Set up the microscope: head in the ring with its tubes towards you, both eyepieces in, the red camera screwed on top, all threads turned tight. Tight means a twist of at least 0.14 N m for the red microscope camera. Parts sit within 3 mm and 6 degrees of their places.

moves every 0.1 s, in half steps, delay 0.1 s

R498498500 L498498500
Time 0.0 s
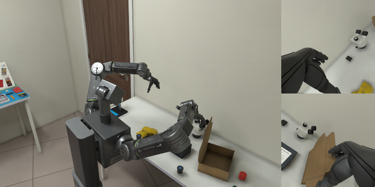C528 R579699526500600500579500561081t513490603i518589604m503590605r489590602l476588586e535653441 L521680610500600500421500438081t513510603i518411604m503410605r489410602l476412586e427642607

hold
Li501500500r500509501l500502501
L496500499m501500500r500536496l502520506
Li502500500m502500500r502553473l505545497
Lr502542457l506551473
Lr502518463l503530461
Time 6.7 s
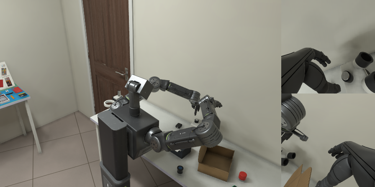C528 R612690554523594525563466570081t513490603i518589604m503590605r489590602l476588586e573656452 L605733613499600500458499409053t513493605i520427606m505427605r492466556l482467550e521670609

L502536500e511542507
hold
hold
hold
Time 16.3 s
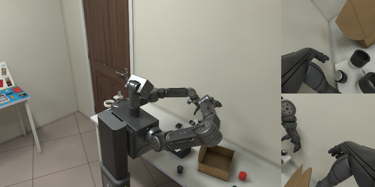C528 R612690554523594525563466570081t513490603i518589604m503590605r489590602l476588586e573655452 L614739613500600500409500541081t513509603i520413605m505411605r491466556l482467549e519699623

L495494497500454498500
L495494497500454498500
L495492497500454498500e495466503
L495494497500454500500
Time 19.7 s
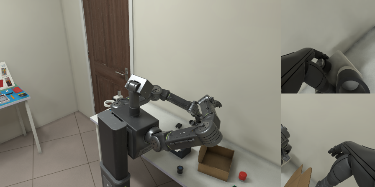C528 R612690554523594525563466570081t513490603i518589604m503590605r489590602l476588586e573656452 L611756609501600501427501432081t513509604i520412605m505412605r491466556l482467549e523691616

Lt500495500i500505500m500505500
Lt500494500i500506500m500505500
Li500501500m500505500
Lt500498500i500501500m500501500
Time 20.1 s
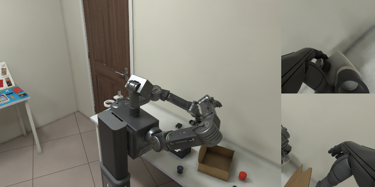C528 R612690554523594525563466570081t513490603i518589604m503590605r489590602l476588586e573655452 L611756609501600501427501432074t513504604i520417605m505418605r491466556l482467549e523691616

Lt500482501i499510501m500508500r500500499l501500500
L496498501t501466498i499519501m500516499r500500497l501500498
Lt502454493i498525500m500523497
hold
Lt503454492i498526500m499524497r500500498l500500498
Lr500500498
L498498501500498500500r500500498l501500498
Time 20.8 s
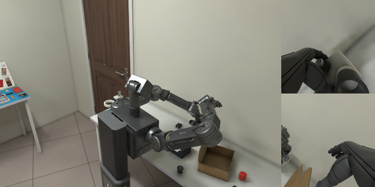C528 R612690554523594525563466570081t513490603i518589604m503590605r489590602l476588586e573655452 L611756609501600501427501432070t513501604i520419605m505419605r491466552l482467547e523691616

hold
Lr500500498l500499498
hold
Lt502455492i499525499m500523497r500499498
L498496501t501456493i499524500m500522498r500499498l500499499
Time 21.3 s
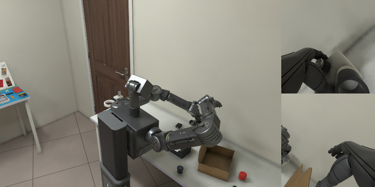C528 R612690554523594525563466570081t513490603i518589604m503590605r489590602l476588586e573655452 L611756609501600501428501431070t513502604i519419605m505419605r492466549l482466544e523692616

L498494501t501458494i499523500m500521498l500499499
L498492501i499522500r500499499
L498488501t501459494m500520497r500499499
L498484501m500520498
L496480501t501460495r500499499
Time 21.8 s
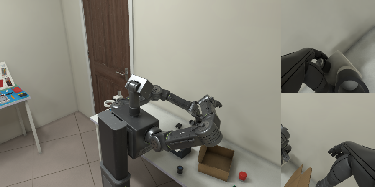C528 R612691554523594525563466570081t513490603i518589604m503590605r489590602l476588586e573655452 L611756609500600501428501431070t513502604i520419605m505419605r492465547l482465543e523691616

L496478499
hold
hold
L496484499
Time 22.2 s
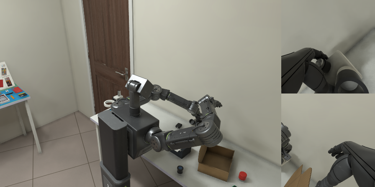C528 R612690554523594525563466570081t513490603i518589604m503590605r489590602l476588586e573656452 L611754609500600501428501431070t513502604i520419605m505419605r492464547l482465543e523690616

hold
hold
hold
hold
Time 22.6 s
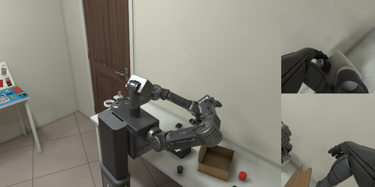C528 R612690554523594525563466570081t513490603i518589604m503590605r489590602l476588586e573656452 L611753609500600501428501431070t513502604i520419605m505419605r492464547l482465543e523690616

L494490499
hold
L494490499
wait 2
L496472499t502455493i499524500m500523497
L496452499t503454492i499525500
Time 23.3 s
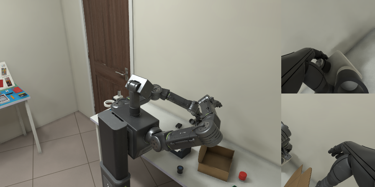C528 R612690554523594525563466570081t513490603i518589604m503590605r489590602l476588586e573656452 L611753609501600501428501431070t513502604i520419605m505419605r492464547l482465543e523690617

L496422499
L494400499498500500500i498525499m499524496e493454496
L494388499e491450494
L494388501e492452492
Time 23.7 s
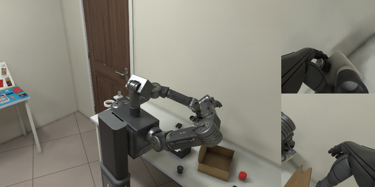C528 R612691554523594525563466570081t513490603i518589604m503590605r489590602l476588586e573656452 L611744609501600501428501431070t513501604i521419605m506419605r492464547l482465543e522685617

L496408501e494464490
L496434501e498476491
L496460499e499488494
Le501496496
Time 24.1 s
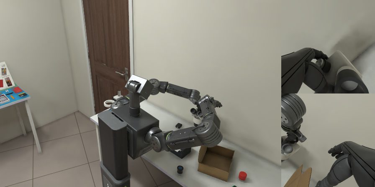C528 R612690554523594525563466570081t513490603i518589604m503590605r489590602l476588586e573656452 L611728609501600500428501431070t513501604i520419605m505419605r492464547l482465543e520678616

hold
hold
hold
B498502502
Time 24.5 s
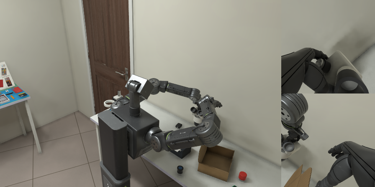C528 R612691554523594525563466570081t513490603i518589604m503590605r489590602l476588586e573656452 L611727609501600500428501431070t513501604i520419605m505419605r492464547l482465543e520677616

B491507509
B481514518
L485488503500500498500 B471521528
B463528536
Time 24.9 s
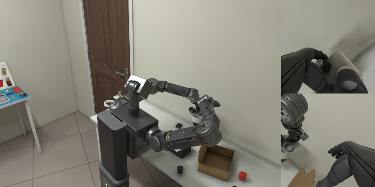C528 R609691557521594526561466571081t513490603i518589604m503590605r489590602l476588586e570656454 L606728612500600500429500429070t514501604i520419605m505419605r492464547l482465543e513677617

L486488499 B455533543
L494492499 B450536548
B446538551
B445539552
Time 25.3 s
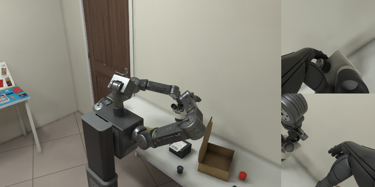C528 R579690572519594528552466578081t513490603i518589604m503590605r489590602l476588586e555655464 L570727626501600501438501421070t514501604i520419605m505419605r492464547l482465543e479677620

B446538551
B449536549
B454533544
B461528538
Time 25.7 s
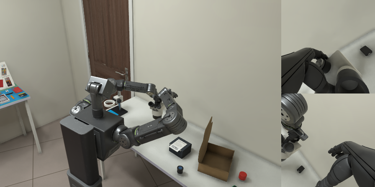C528 R543690584515594531540466585081t513490603i518589604m503590605r489590602l476588586e536656474 L526727636501600501450501413070t513501604i520419605m505419605r492464547l482465543e438677616

B470522530
B479515521
B489508510
hold
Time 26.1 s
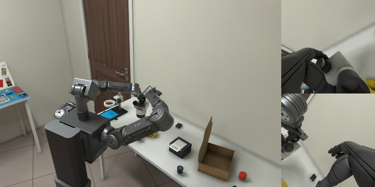C528 R520690589512594532532466588081t513490603i518589604m503590605r489590602l476588586e523656480 L499727639501600501459501409070t512501604i520419605m505419605r492464547l482465543e413678611

hold
hold
hold
hold
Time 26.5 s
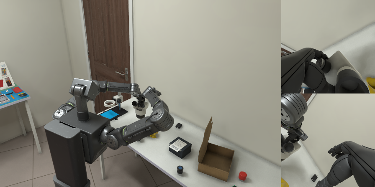C528 R521691589511594532532466589081t513490603i518589604m503590605r489590602l476588586e522656479 L499728639500600501459501409070t513501604i520419605m505419605r492464547l482465543e412678611

hold
hold
hold
hold
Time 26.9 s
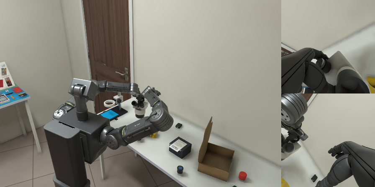C528 R520690589511594532531466589081t513490603i518589604m503590605r489590602l476588586e522656479 L498727639501600501459501409070t513501604i520419605m505419605r492464547l482465543e411677611

hold
hold
L480486507500502500500
L462482520500506500500
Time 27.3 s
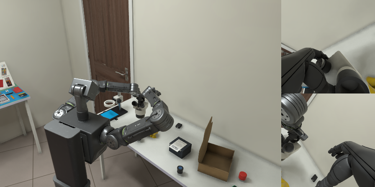C528 R520691589511594532532466589081t513490603i518589604m503590605r489590602l476588586e522656479 L498727639501600501459501409070t513501604i520419605m505419605r492464547l482465543e411677611

L437476540500510500500
L413470555500514500500
L395464567502516500500e400488540
L388462572502518500500e393488534
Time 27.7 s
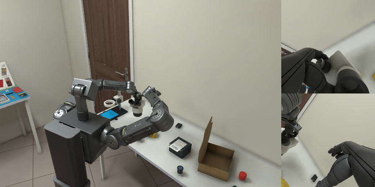C528 R520691589511594532532466589081t513490603i518589604m503590605r489590602l476588586e522656479 L490725645501600501455501411070t513501604i520419605m505419605r492464547l482465543e402676616

L386462573501518502500e394494528
L386462573500518502500e396502522
L386462573500518502500e400504515
L385462575500518500500e405510510
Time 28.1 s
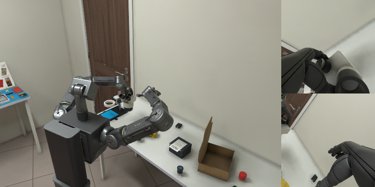C528 R520690589511594532532466589081t513490603i518589604m503590605r489590602l476588586e522656479 L471720658501600502445502416070t513501604i520419605m505419605r492464547l482465543e383675621

L386462573500518500500e412512506
L384462573502518500500e421514504
L386462573501518502500e433512498
L388464572501518502500e443514497
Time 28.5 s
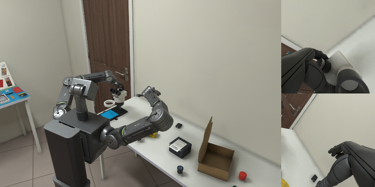C528 R520690589511594532532466589081t513490603i518589604m503590605r489590602l476588586e522656479 L451715671501600502436502423070t513501604i520419605m505419605r492464547l482465543e366677623

L398478566501516502500e455518497
L410494557502514500500e467524502
L440514537500510500500e477524501
L469526517e491522504
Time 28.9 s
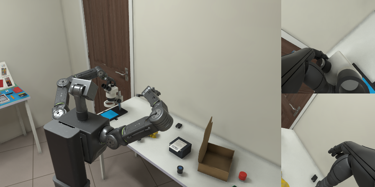C528 R520690589511594532532466589081t513490603i518589604m503590605r489590602l476588586e522656479 L433713684500600502429502430070t513501604i520419605m505419605r492464547l482465543e356681622

L491520502e498512501
L499506496e502504500
Le504496499
hold
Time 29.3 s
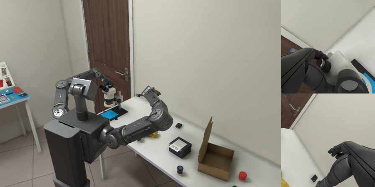C528 R520690589511594532532466589081t513490603i518589604m503590605r489590602l476588586e522656479 L429717687501600502427502432070t513501604i520419605m505419605r492464547l482465543e354683623

hold
hold
hold
hold
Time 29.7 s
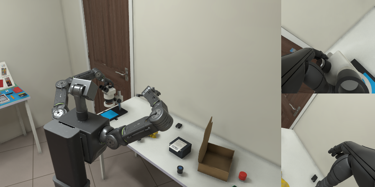C528 R520690589511594532532466589081t513490603i518589604m503590605r489590602l476588586e522656479 L429717687501600502427502432070t513501604i520419605m505419605r492464547l482465543e354683623

L501490494
L504490493
hold
hold
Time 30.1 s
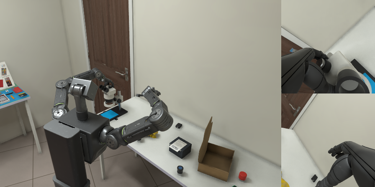C528 R520690589511594532532466589081t513490603i518589604m503590605r489590602l476588586e522656479 L429717686500600502427502432070t513501604i520419605m505419605r492464547l482465543e354683623

hold
hold
L496490493
L494490490499498496500
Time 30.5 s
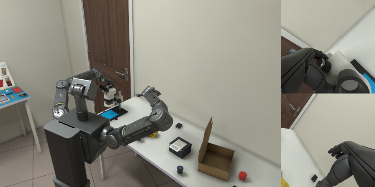C528 R520690589511594532532466589081t513490603i518589604m503590605r489590602l476588586e522656479 L430717686500600502427502432070t513501604i520419605m505419605r492464547l482465543e354683623

L493492488499498494500
L494496490
L496502493499500498500
L499504496
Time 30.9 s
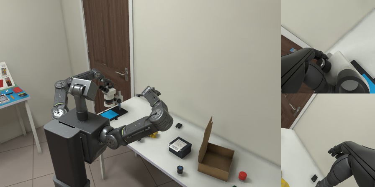C528 R520690589511594532532466589081t513490603i518589604m503590605r489590602l476588586e522656479 L429718685503600501428503431070t513501604i520419605m505419605r492464547l482465543e352684622

L501506496
L501504496
L499504496
L497504495
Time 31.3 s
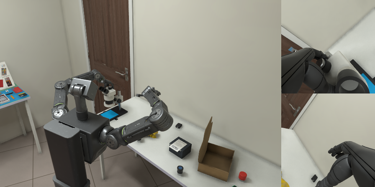C528 R520690589511594532532466589081t513490603i518589604m503590605r489590602l476588586e522656479 L429720685503600501428503431070t513501604i520419605m505419605r492464547l482465543e352685622

L497504495
L499504496
L501504496
L501506496
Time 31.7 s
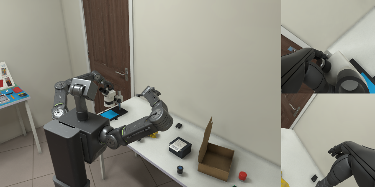C528 R520690589511594532532466589081t513490603i518589604m503590605r489590602l476588586e522656479 L429723685503600501428503431070t513501604i520419605m505419605r492464547l482465543e351686623

L499506496
L499504496
L499504496
L499504496
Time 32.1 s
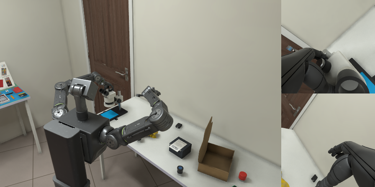C528 R520690589511594532532466589081t513490603i518589604m503590605r489590602l476588586e522656479 L429725685503600501428503431070t513501604i520419605m505419605r492464547l482465543e351687623

L499504496
L499506496
L499506496
L499504496
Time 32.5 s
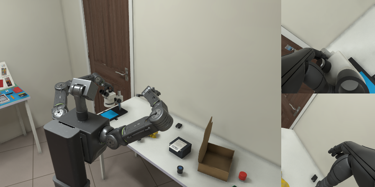C528 R520690589511594532532466589081t513490603i518589604m503590605r489590602l476588586e522656479 L429728685503600501428503431070t513501604i520419605m505419605r492464547l482465543e351688623

L499504496
L499504496
L499504496
L499502496
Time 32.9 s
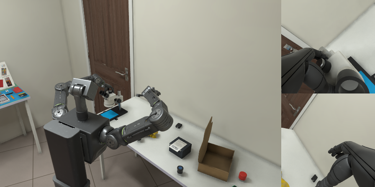C528 R520690589511594532532466589081t513490603i518589604m503590605r489590602l476588586e522656479 L429730685503600501428503431070t513501604i520419605m505419605r492464547l482465543e351689623

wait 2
Lt502455493i499525500m500522497
L499502496t501478500i500512501m500511499
Lt501500500i499500500m500500501
Lt500501500i500499500m500499500
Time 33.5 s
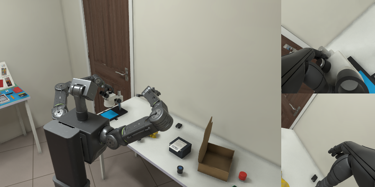C528 R520690589511594532532466589081t513490603i518589604m503590605r489590602l476588586e522656479 L429731685503600501428503431070t513502604i520419605m505419605r492464547l482465543e351689623

Lt500502500i500499500m500499500
L499500498t500502500i500499500m500499499
L499496498t500503500i500498500m500498500
L499482498t500506499i500494499m500494500r500500501l500500502
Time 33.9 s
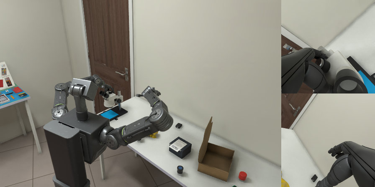C528 R520690589511594532532466589081t513490603i518589604m503590605r489590602l476588586e522656479 L429731685503600501428503431076t512504604i520416605m505416605r492464547l482465543e351690623

L499466498r500502505l500502504
L500444498i500497500r500501504l500501503e509476498
L500430498r500502504l501501504e511468497
L500432498i500501501r500502503l501501503
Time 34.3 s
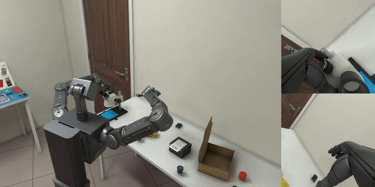C528 R520690589511594532532466589081t513490603i518589604m503590605r489590602l476588586e522656479 L429727685503600501428503431081t512510603i520410604m505411605r492465551l481466546e351688623

L499446498r500501503
L499468498
L499484498l500500501
Lr500500501
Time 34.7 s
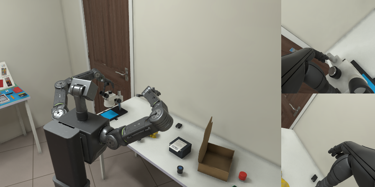C528 R520690589511594532532466589081t513490603i518589604m503590605r489590602l476588586e522656479 L429717685503600501428503431081t512510603i520412605m505410605r492467554l482467549e352684622

hold
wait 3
L498500500
L498500501
hold
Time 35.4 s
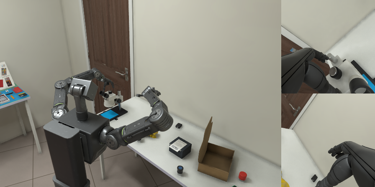C528 R520690589511594532532466589081t513490603i518589604m503590605r489590602l476588586e522656479 L429717685503600501428503431081t512510603i520412605m505410605r492467555l482467550e352683622

hold
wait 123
L511492488501506502500t500495501i500502500m501502500
L526484477501512502500t500490501i500507500m501507500
L548474462501524506500i500510500m500512500
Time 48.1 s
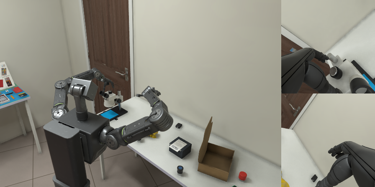C528 R520690589511594532532466589081t513490603i518589604m503590605r489590602l476588586e522656479 L429717685503600501427503432081t512509603i520413605m505411605r492467555l482467550e353683622

L568466450500532508500t500494500m500510500
L581462439500538510500t500496500m500505500
L589462431500542508500t500494500i500501500e567476502
L588472427500544508500t500499500m500501500
